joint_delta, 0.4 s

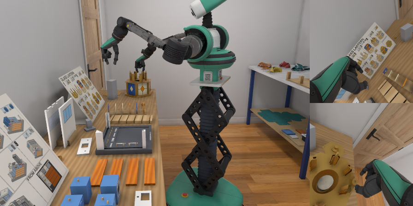R joints 104 42 -117 89 66 -50 63, 601 -190 167, 0 0 -100, 100 -4 0, 19, tips 15 23 124, 15 71 126, 6 43 74, -10 40 66, -22 39 59. L joints 116 100 -93 117 81 -79 25, 398 447 334, -2 0 -100, -99 -15 2, 15, tips 15 -26 124, 15 -68 125, 7 -43 74, -10 -40 66, -21 -39 60. Torso joints 375. Base. Camera -431 1528 513, 45 -85 -30, -89 -46 -2

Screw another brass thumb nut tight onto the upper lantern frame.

R504501504500507495493500t500500500i500500500m500501500r500500500l500500500 L500500501500500499500501t500499500i500500500m500500500r500501499l500500500 B500500500
